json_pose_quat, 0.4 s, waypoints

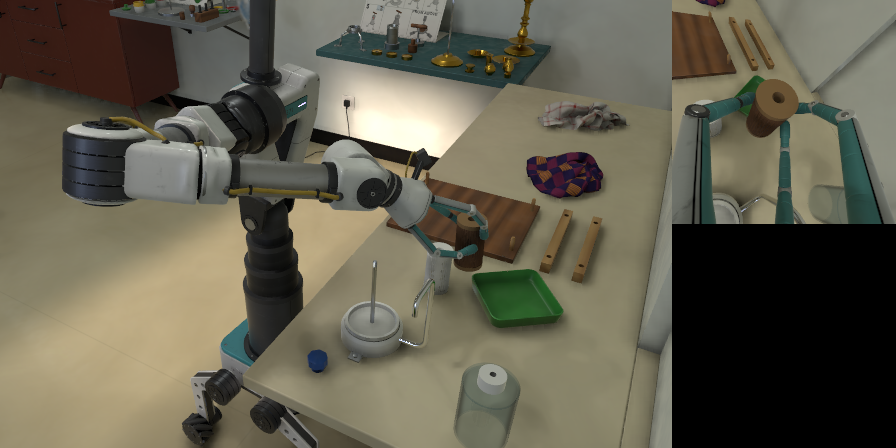R 559 -83 210, 55 59 -59, 73 -69 0, 42, tips 0 -51 203, 15 7 200, -12 9 200. Camera 824 -939 806, -46 70 -55, 83 55 0
{"arm": {"position": [0.559, -0.083, 0.210], "rotation": [0.181, -0.818, -0.352, -0.417], "gripper": 0.042, "thumb": [0.000, -0.051, 0.203], "index": [0.015, 0.007, 0.200], "middle": [-0.012, 0.009, 0.200]}}

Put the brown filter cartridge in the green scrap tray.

{"arm": {"position": [0.635, 0.013, 0.137], "rotation": [0.133, -0.852, -0.260, -0.435], "gripper": 0.027, "thumb": [0.000, -0.036, 0.202], "index": [0.013, -0.003, 0.198], "middle": [-0.009, -0.002, 0.198]}}
